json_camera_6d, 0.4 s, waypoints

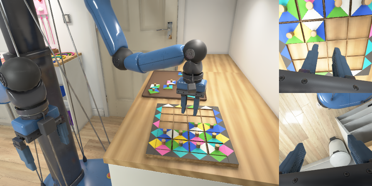R -248 159 492, 5 90 44, 48 -41 77, 94. L 189 66 680, 5 90 44, -89 -16 42, 33. Base. Camera 430, -5 -90 -44
{"right": {"position": [-0.248, 0.159, 0.492], "rotation": [-0.873, -0.174, 0.455, 0.485, -0.407, 0.774], "gripper": 0.094}, "left": {"position": [0.189, 0.066, 0.680], "rotation": [-0.444, 0.414, -0.794, -0.895, -0.158, 0.418], "gripper": 0.033}, "base": [0.000, 0.000, 0.000]}

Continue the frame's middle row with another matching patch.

{"right": {"position": [-0.248, 0.158, 0.493], "rotation": [-0.873, -0.174, 0.455, 0.485, -0.407, 0.774], "gripper": 0.094}, "left": {"position": [0.147, 0.022, 0.773], "rotation": [-0.838, 0.274, -0.472, -0.544, -0.351, 0.763], "gripper": 0.033}, "base": [0.000, 0.000, 0.000]}
